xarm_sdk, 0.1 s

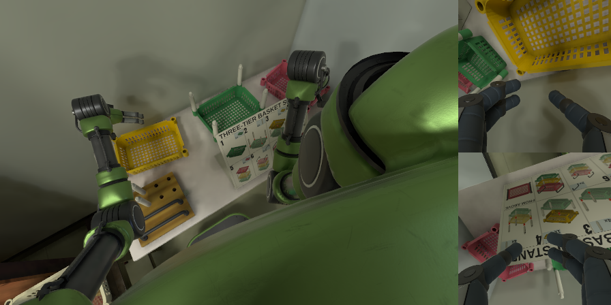R 352 -496 309, 15 -6 -99, 18 98 -4, 33, tips 0 -25 145, 12 25 146, -12 25 146. L 678 49 201, 13 -54 -83, 60 71 -37, 37, tips 0 28 145, 12 -27 147, -12 -27 147. Base. Camera 85 -33 905, 35 -22 -91, -52 -85 0
right.set_servo_cartesian([352.0, -496.0, 309.0, -177.9, 9.1, 170.0])
right.set_gripper_position(219)
right.move_thumb(0.0, -25.0, 145.3)
right.move_index(11.5, 24.5, 146.3)
right.move_middle(-11.5, 24.7, 146.5)
left.set_servo_cartesian([678.3, 49.2, 201.1, -156.2, 24.7, 150.4])
left.set_gripper_position(250)
left.move_thumb(0.0, 27.6, 145.5)
left.move_index(11.5, -26.7, 146.9)
left.move_middle(-11.5, -26.6, 146.8)
base.move(0.0, 0.0, 0.0)

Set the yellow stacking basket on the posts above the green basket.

right.set_servo_cartesian([302.6, -491.8, 269.2, -178.6, 6.6, 158.9])
right.set_gripper_position(221)
right.move_thumb(0.0, -25.3, 145.3)
right.move_index(11.5, 24.7, 146.3)
right.move_middle(-11.5, 24.8, 146.5)
left.set_servo_cartesian([670.3, 112.5, 179.5, -151.6, 21.3, 156.7])
left.set_gripper_position(253)
left.move_thumb(0.0, 27.8, 145.5)
left.move_index(11.5, -27.0, 147.0)
left.move_middle(-11.5, -26.7, 147.1)
base.move(-0.1, -0.1, 0.0)
